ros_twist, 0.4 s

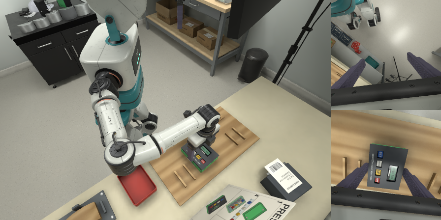R 442 -365 918, 0 -1 -100, 76 66 -1, 105. L 347 271 1195, 0 0 -100, 0 100 0, 128. Base. Camera 342 -722 1662, -7 62 -78, 100 5 -5

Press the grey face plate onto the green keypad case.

right_twist: {linear: {x: 0.000, y: 0.000, z: -0.021}, angular: {x: 0.00, y: 0.00, z: 0.00}}
right_gripper: {position: 0.095}
left_twist: {linear: {x: 0.000, y: 0.000, z: 0.000}, angular: {x: 0.00, y: 0.00, z: 0.00}}
left_gripper: {position: 0.128}
cmd_vel: {linear: {x: 0.000, y: 0.000}, angular: {z: 0.000}}
